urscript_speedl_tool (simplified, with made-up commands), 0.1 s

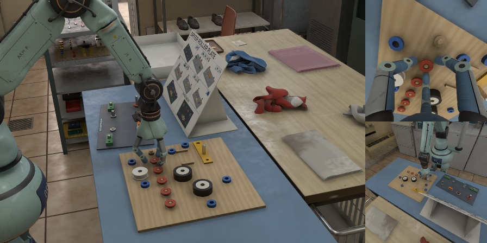R -126 797 1258, 0 100 0, 99 0 16, 42, tips 0 -29 146, 25 15 147, -25 14 147. Base. Camera 1685, -2 47 88, 100 4 0

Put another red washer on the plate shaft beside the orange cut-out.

speedl(in_tool([0.000, 0.002, 0.006, 0.00, 0.00, 0.00]), a=5)
rq_move(179)
set_thumb([0.000, 0.000, 0.000])
set_index([0.000, 0.000, 0.000])
set_middle([0.000, 0.000, 0.000])
set_base([0.000, 0.000, 0.00])
